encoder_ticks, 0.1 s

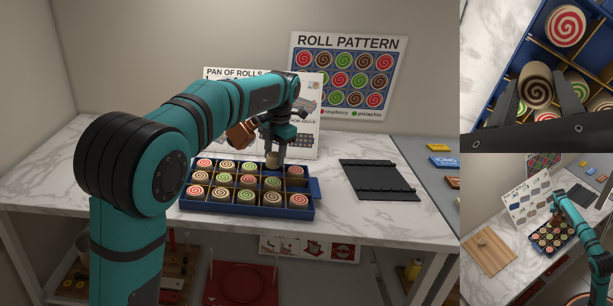R joints 25 10 91 0 79 -158, 688 -299 80, 0 0 -100, -74 -67 0, 42. Base. Camera -149 -205 599, 85 4 -52, 6 -100 2
2338,2159,3088,2048,2945,255,42,0,0,2048

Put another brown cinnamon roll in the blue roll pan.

2337,2164,3106,2048,2922,255,40,0,0,2048
